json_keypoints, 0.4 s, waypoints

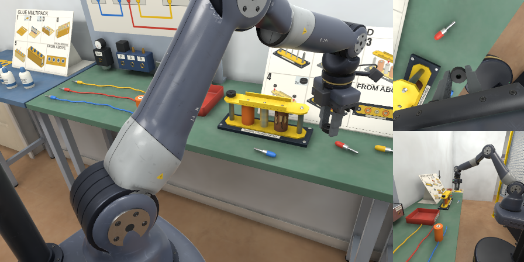R 598 -117 104, 0 0 -100, -50 -87 0, 28. Camera -81 -358 565, 57 61 -56, 68 -72 -9
{"arm": {"points": [597.9, -117.3, 224.1, 609.7, -95.8, 104.1, 585.4, -137.8, 104.0]}}

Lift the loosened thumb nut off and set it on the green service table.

{"arm": {"points": [591.1, -126.6, 144.1, 596.8, -118.1, 24.1, 586.4, -135.2, 24.1]}}
